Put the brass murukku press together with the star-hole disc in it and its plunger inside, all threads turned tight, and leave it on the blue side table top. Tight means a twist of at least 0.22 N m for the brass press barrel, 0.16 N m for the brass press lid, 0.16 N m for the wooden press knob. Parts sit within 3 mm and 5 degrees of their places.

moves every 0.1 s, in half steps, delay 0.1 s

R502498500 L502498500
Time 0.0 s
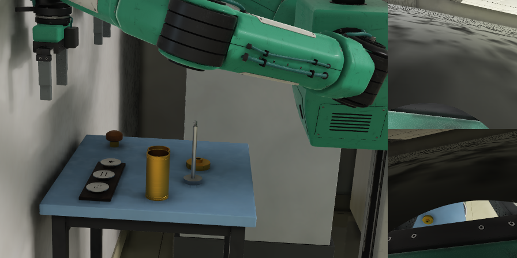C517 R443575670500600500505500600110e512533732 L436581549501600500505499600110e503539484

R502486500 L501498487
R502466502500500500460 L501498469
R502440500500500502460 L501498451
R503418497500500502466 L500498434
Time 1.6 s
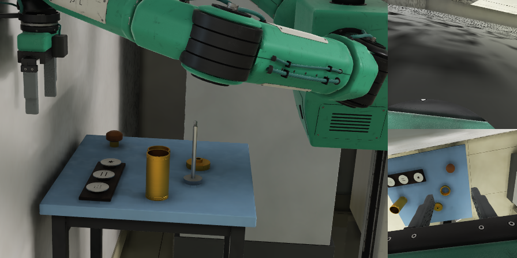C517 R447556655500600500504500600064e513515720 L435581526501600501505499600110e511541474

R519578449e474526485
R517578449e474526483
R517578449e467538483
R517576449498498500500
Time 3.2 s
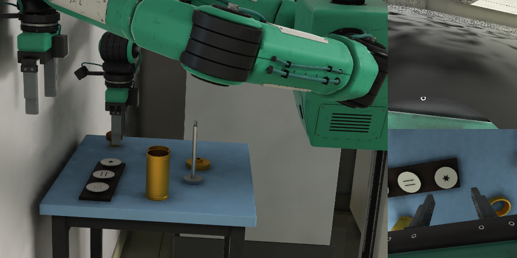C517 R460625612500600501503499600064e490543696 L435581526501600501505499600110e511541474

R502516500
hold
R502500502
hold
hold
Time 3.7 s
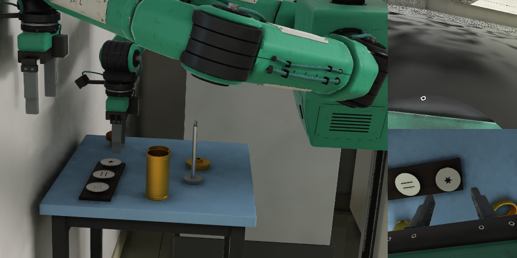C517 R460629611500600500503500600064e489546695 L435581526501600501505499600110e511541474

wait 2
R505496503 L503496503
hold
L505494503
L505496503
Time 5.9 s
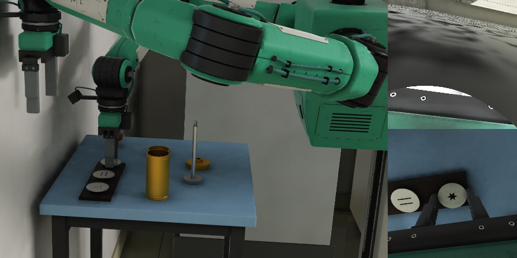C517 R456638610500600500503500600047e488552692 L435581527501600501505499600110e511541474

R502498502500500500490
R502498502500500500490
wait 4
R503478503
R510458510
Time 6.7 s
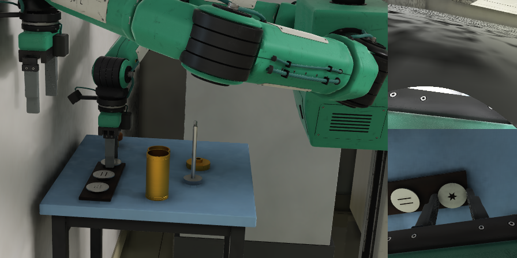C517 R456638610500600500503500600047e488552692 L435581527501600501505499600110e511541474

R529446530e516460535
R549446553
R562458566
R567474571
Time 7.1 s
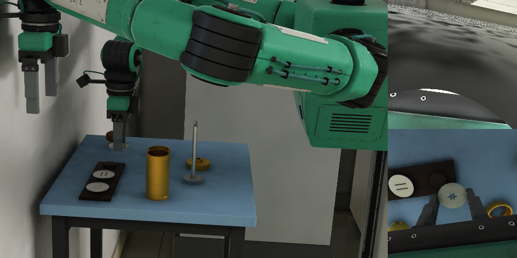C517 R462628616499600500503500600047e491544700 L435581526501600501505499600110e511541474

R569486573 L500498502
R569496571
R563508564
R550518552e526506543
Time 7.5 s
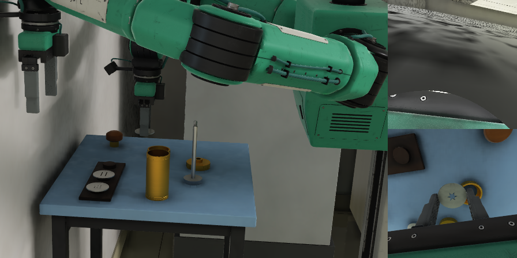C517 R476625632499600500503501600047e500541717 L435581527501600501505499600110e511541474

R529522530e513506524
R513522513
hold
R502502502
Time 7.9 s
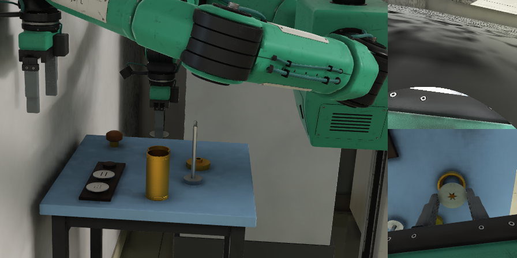C517 R483629639500600500503500600047e503542724 L435581527501600500505499600110e511541474

hold
hold
R502512500
R502524498
R500528498
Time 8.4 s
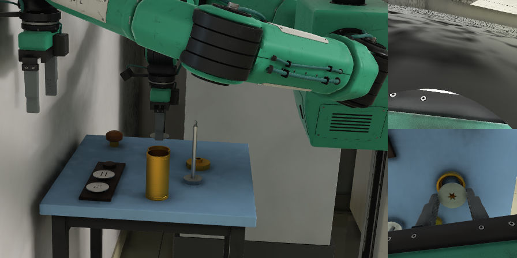C517 R483631639500600500503500600047e503543724 L435581527501600501505499600110e511541474

R502528498
R502520500
R502512502
R502506502
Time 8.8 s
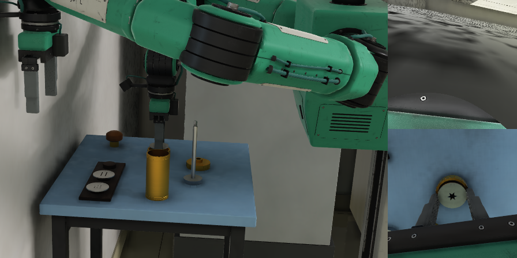C517 R483637639500600500503500600047e502547723 L435581527501600501505499600110e511541474

R502502502
R502500500
hold
hold
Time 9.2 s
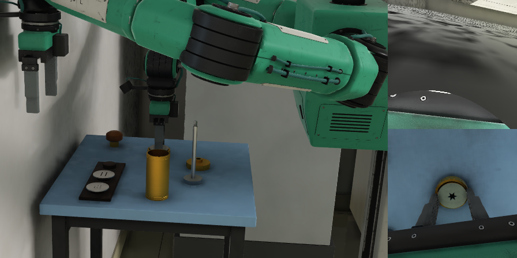C517 R483638639500600500503500600047e501547723 L435581527501600501505499600110e511541474

hold
R502498502500500500512
hold
hold
hold
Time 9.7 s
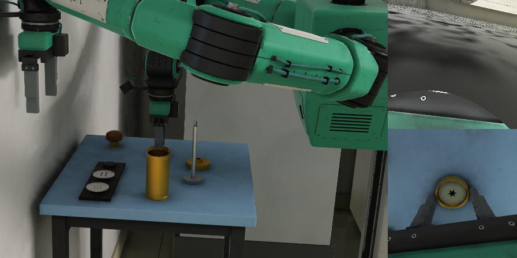C517 R483638639500600500503500600059e501547723 L435581527501600501505499600110e511541474

hold
hold
R501480496500500500515
R501460487
R504446464e490468472
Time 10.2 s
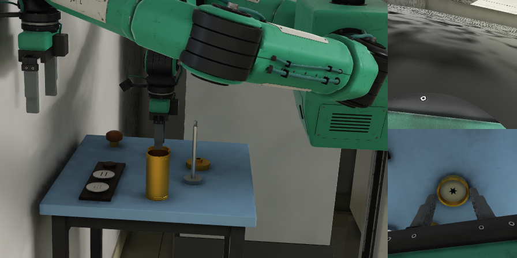C517 R483635638500600500503500600070e501547722 L435581527501600500505499600110e511541474

R505440441e479464451
R504440423e474466438
R505448419
R504452415
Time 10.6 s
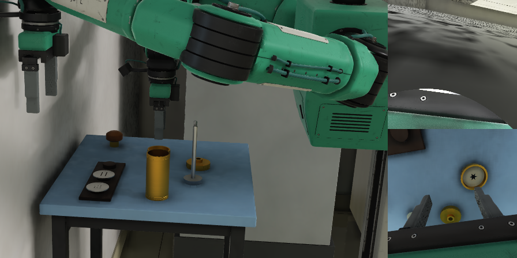C517 R484623624500600500503500600074e498539713 L435581527501600500505499600110e511541474

R503454413
R505460413
R507462412e482482418
R507466410e485482413
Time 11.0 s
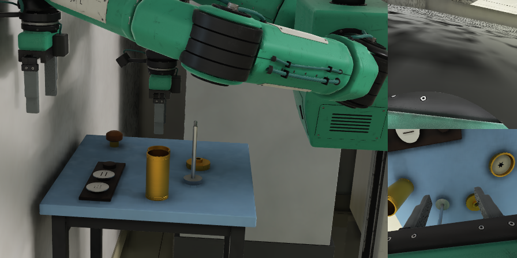C517 R485613605500600500503500600074e493534696 L435581527501600501505499600110e511541474

R504468409
R504474409
R505480411
R505496423
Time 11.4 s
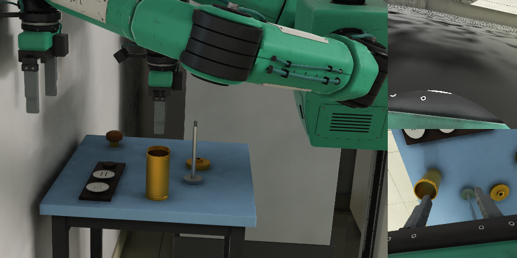C517 R486607584500600501503499600074e490531677 L435581527501600501505499600110e511541474

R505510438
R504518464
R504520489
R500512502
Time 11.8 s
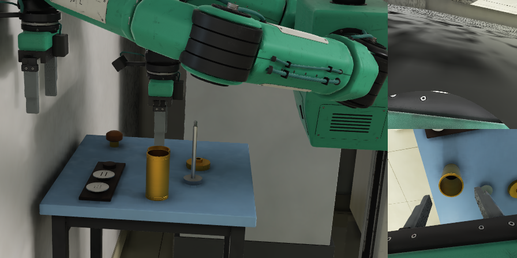C517 R486610572500600501503499600074e489534663 L435581526501600501505499600110e511541474

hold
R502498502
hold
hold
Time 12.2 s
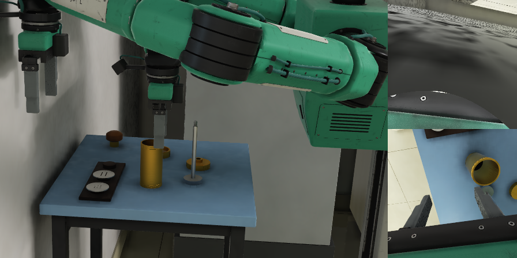C517 R486611572500600500503500600074e489535663 L435581527501600501505499600110e511541474

hold
R496496519e501494514
R492496537
R487496550
R484500559
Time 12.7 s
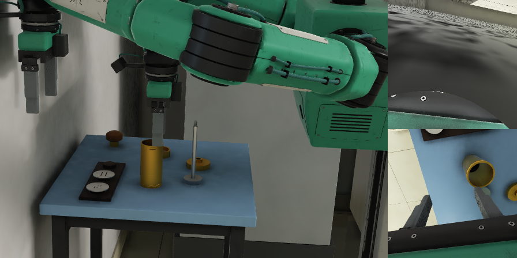C517 R485611576500600500503500600074e489533666 L435581526501600501505499600110e511541474

R486508556
R488520548
R494538528
R498552511
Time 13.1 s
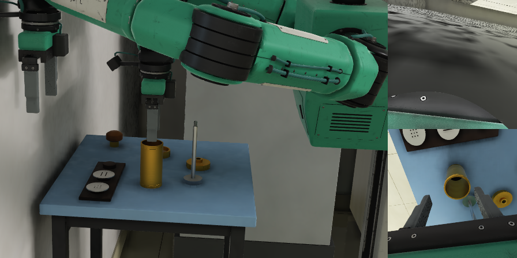C517 R481613588500600500503500600074e489535677 L435581527501600501505499600110e511541474

R503552503
R502540502
R502528502
R502516502
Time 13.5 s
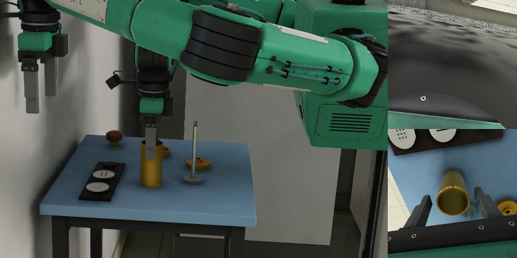C517 R481624589500600500503500600074e487541677 L435581526501600501505499600110e511541474

R502506502e500500498
hold
hold
R502498502500500500460
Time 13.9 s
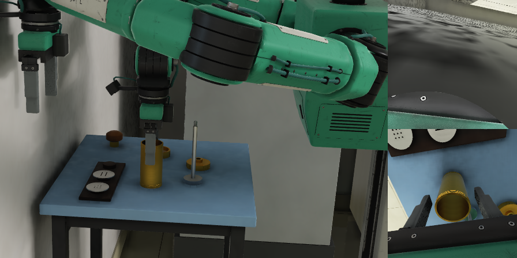C517 R481626589500600500503500600074e487541676 L435581527501600501505499600110e511541474

R500498502500500500460
R500498502500500500460
R502498502500500500490
R502498502500500500490
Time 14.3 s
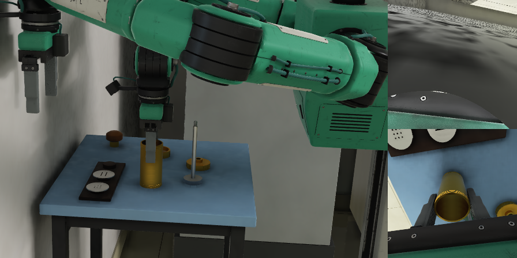C517 R481626589500600500503500600050e487541676 L435581527501600501505499600110e511541474

R502498502500500502490
hold
hold
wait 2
R502478508498500500500
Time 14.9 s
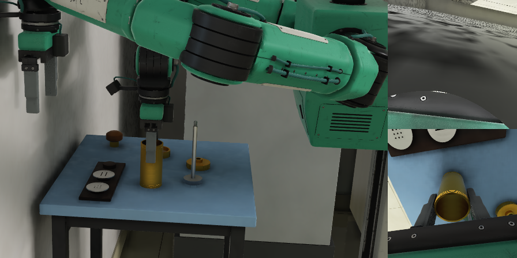C517 R481626589500600500503500600050e487541676 L435581527501600501505499600110e511541474

R502456518498498500500
R504446544500486500500
R505448571500472500500
R505458589500460500500
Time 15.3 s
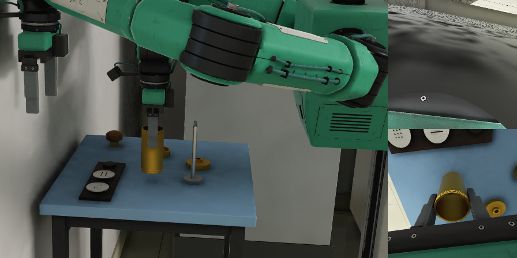C517 R481618595500600500495500600050e489538682 L435581526501600501505499600110e511541474

R507468595500450500500e526492590
R507478597500446500500e531498592
R507484597502446500500e534504591
R505492597502446500500e538510590
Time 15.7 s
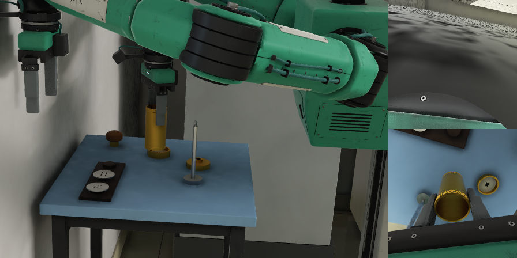C517 R482612616500600499459501591050e495535703 L435581527501600501505499600110e511541474

R505498597500446500500e542516587
R506506585500446500500
R506514566500448500500
R503518540502456500500
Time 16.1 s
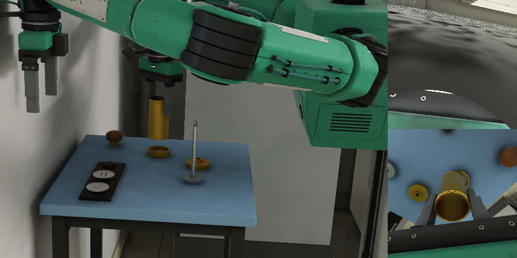C517 R483613635500600499425501567050e503538722 L435581527501600501505499600110e511541474

R502518516502466500500
R503510503500482500500
hold
hold
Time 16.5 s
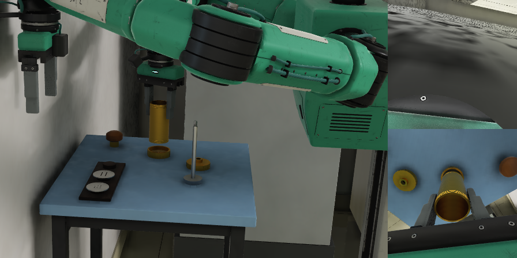C517 R483616639501600500413501550050e505542727 L435581527501600501505499600110e511541474

R502498502500500502500
R502502502
R502506502500500500500
R504508501
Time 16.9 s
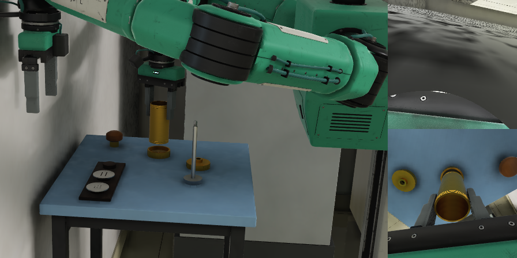C517 R483617639500600500413500550050e505542727 L435581527501600501505499600110e511541474

R502508502
R502508502
R502508502
R502508500
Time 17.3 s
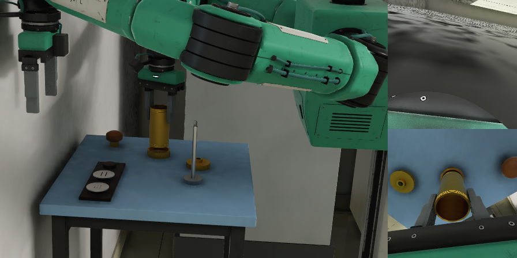C517 R483620639500600500413500550050e505544727 L435581527501600501505499600110e511541474

R502508500e497500497
R502508502
R502506502
R502508502
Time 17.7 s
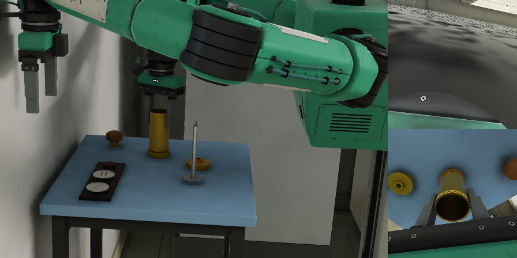C517 R483622639500600500413500550050e505544727 L435581527501600501505499600110e511541474

R502508502
hold
R502496502
hold
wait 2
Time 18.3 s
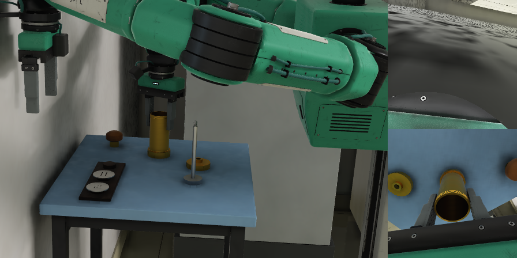C517 R483624639500600500413500550050e504545727 L435581527501600501505499600110e511541474

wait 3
R502500500500524500500
R502504500500562500500
R502508500500584500500
R504508499498592500500
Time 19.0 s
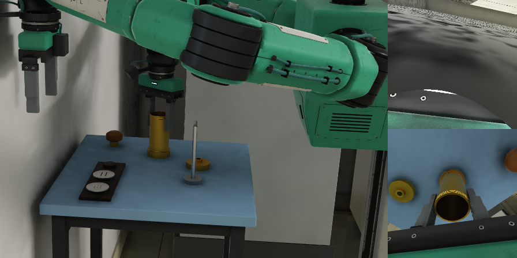C517 R483624639500600500426500568050e504545726 L435581527501600501505499600110e511541474

R504506499498592500500
R504506499500592500500
R504506499500592500500
R504506499500592500500
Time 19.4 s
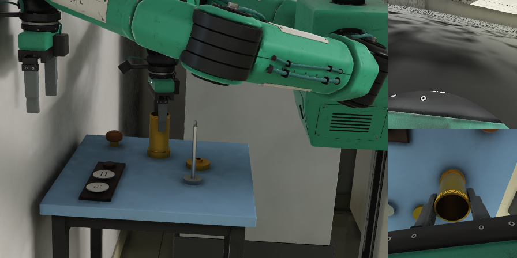C517 R483624639500600500487500599050e504546726 L435581527501600500505499600110e511541474

R502506500498592500500
R502506498498592500500
R502506498500592500500
R502506498500592500500
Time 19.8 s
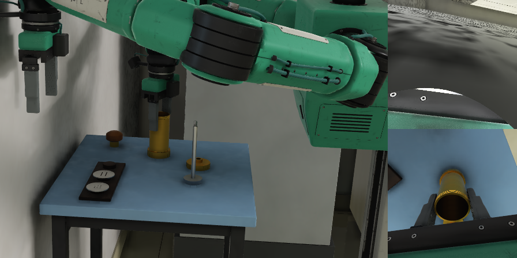C517 R483624639500600500554500584050e504546726 L435581527501600500505500600110e511541474

R502506498498592500500
R502506500498592500500
R502506500500592500500
R500504500500592498500
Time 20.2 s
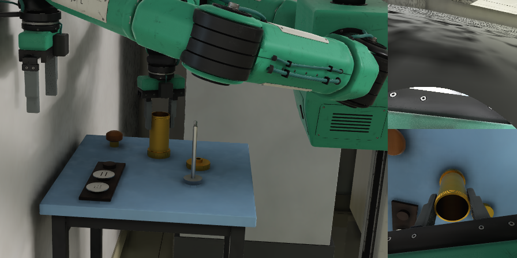C517 R483624639500600500596500529050e504547726 L435581527501600501505499600110e511541474

R500506500500592498500
R500506502500592500500
R502506502500592500500
R500506502500594500500
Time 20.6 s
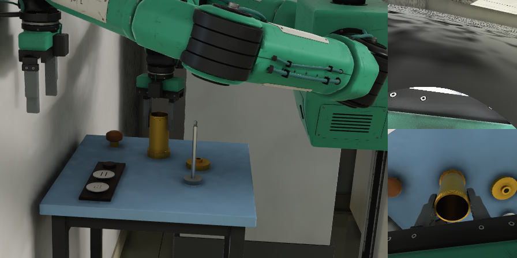C517 R483624638500600500592500460050e504547726 L435581527501600501505499600110e511541474

R500506502500594500500
R501506504500592500500
R501506504500592500500
R501506504500592500500
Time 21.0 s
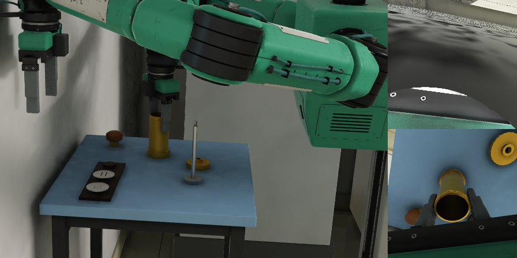C517 R483624638500600500544500410050e504548726 L435581527501600501505499600110e511541474

R503506503500592500500
R503506503498592498500
R503506503498592498500
R503506503500592500500
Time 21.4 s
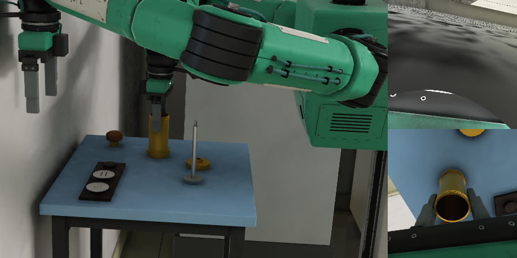C517 R482624639500600500476500403050e504548727 L435581527501600501505499600110e511541474

R505506503500592500500
R505508503500592498500
R505508503500592498500
R505506503500592500500
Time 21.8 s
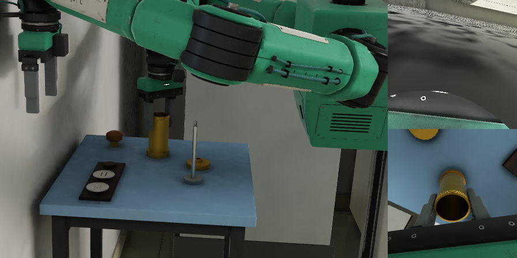C517 R482624639500600500419500442050e504549727 L435581527501600501505499600110e511541474

R505506505500576500500
R505506505500538498500
R505506503
R505506503500502500500
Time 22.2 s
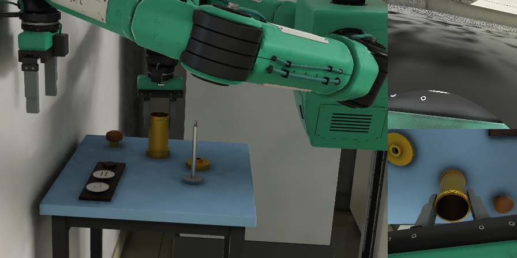C517 R482624639500600500401500489050e504549727 L435581527501600501505499600110e511541474

hold
hold
R504504501500500498510
R504502501500490498500e497498495
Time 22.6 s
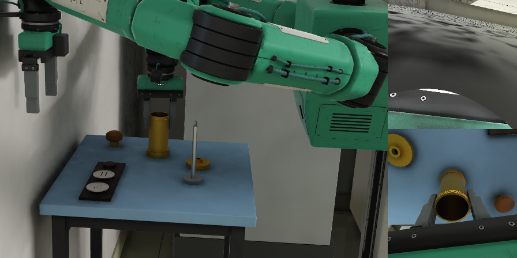C517 R482624639500600500400500490050e504549727 L435581527501600501505499600110e511541474

R504498499498450500500
R502496500498408500500
R502498502500388500500
R502498502500386502500e500500500
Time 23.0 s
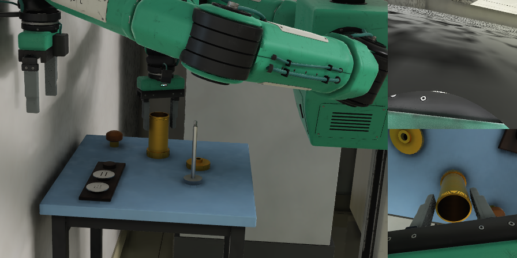C517 R483624639501600500411500455060e504550727 L435581527501600500505499600110e511541474

R502498502498386502500
R502498500498384500500
R502498502500384500500e498506498
R502500502500384500500
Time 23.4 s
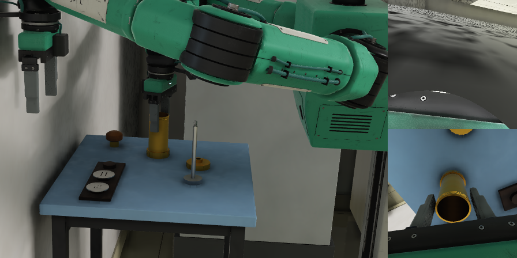C517 R483624639500600500478500402060e504551727 L435581527501600501505499600110e511541474

R502500500498384500500
R502500500498386500500e500502502
R502498502498386502500
R502498502498386502500
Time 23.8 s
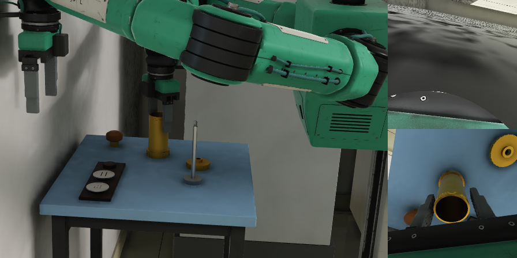C517 R483624639501600500562499421060e504551727 L435581527501600500505499600110e511541474

R500498502500386500500e498504500
R500498502500384500500
R502500500498384500500
R502500502498386500500e500504500
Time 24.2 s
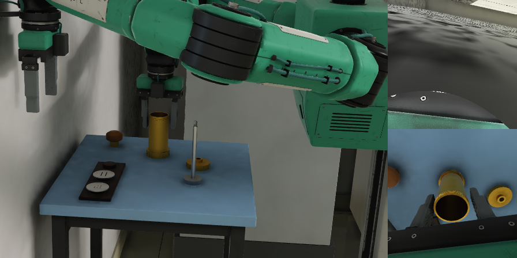C517 R483624639501600500600499498060e504552728 L435581527501600501505499600110e511541474

R502498502500386502500
R502498500500384502500
R502498500498384500500
R502500502498386500500e500504498
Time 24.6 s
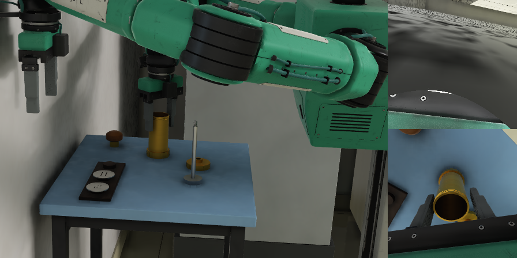C517 R483624639500600500565500576060e504553728 L435581527501600501505499600110e511541474

R502500502500386500500
R502498502500384500500
R502498502498384500500e500502498
R502498502498386502500
